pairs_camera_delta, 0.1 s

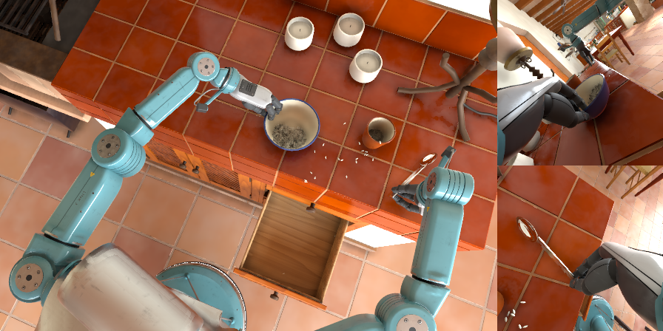R 385 71 949, -43 -15 89, 61 67 41, 0, tips 16 37 124, 21 51 126, 4 49 125. L 52 -137 990, 37 34 86, -88 -16 44, 0, tips 15 -41 124, 22 -54 124, 4 -56 124. Camera 1857, -1 -26 -97

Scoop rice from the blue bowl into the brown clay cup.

R: position x=+0 y=+3 z=+11 rotation rx=+0.1 ry=+0.1 rz=+0.0 thumb thumb_x=-4 thumb_y=+16 thumb_z=-6 index index_x=-1 index_y=-11 index_z=-5 middle middle_x=+0 middle_y=-5 middle_z=-3 | L: position x=+0 y=-3 z=+1 rotation rx=+0.1 ry=-0.1 rz=-0.2 thumb thumb_x=+1 thumb_y=-27 thumb_z=-13 index index_x=-2 index_y=+16 index_z=-8 middle middle_x=+1 middle_y=+14 middle_z=-8
